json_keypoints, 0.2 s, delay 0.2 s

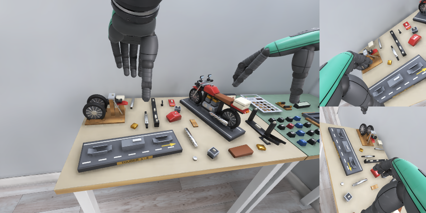R 442 -339 299, 0 4 -100, 75 66 2, 96, tips 15 -12 123, 21 106 124, 4 106 125, -13 107 122, -28 104 102. L 494 -62 305, 0 0 -100, -100 0 0, 96, tips 15 12 123, 21 -106 124, 4 -106 125, -13 -107 122, -28 -104 102. Base. Camera 218 -24 423, 80 -24 -54, -24 -97 7
{"right": {"points": [442.1, -343.6, 418.7, 397.9, -376.5, 297.3, 485.4, -300.5, 300.2], "thumb": [14.9, -12.0, 123.1], "index": [21.1, 105.6, 124.2], "middle": [3.9, 106.3, 125.3], "ring": [-12.6, 106.7, 121.6], "little": [-28.2, 104.4, 102.2]}, "left": {"points": [493.8, -62.2, 424.6, 435.8, -62.3, 304.6, 551.8, -62.1, 304.7], "thumb": [15.1, 12.0, 123.1], "index": [21.1, -105.7, 124.2], "middle": [4.0, -106.2, 125.3], "ring": [-12.5, -106.9, 121.6], "little": [-28.1, -104.4, 102.2]}, "base": [0.0, 0.0, 0.000]}

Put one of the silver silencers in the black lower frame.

{"right": {"points": [469.1, -308.1, 413.3, 434.2, -353.0, 292.8, 503.6, -260.0, 293.9]}, "left": {"points": [493.6, -62.0, 424.1, 435.5, -62.1, 304.2, 551.5, -61.9, 304.1]}}
